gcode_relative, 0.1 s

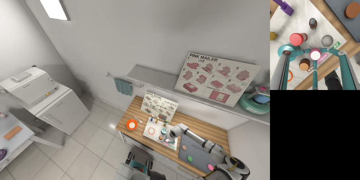R 422 -212 34, -1 2 -100, -98 -17 0, 39, tips 0 -24 199, 23 14 199, -22 13 199. Base. Camera 54 19 1164, 62 25 -74, 36 -93 -1

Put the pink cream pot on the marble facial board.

G91 G1 X0.0 Y0.0 Z0.0 A0.0 B0.0 C0.0 S23.8
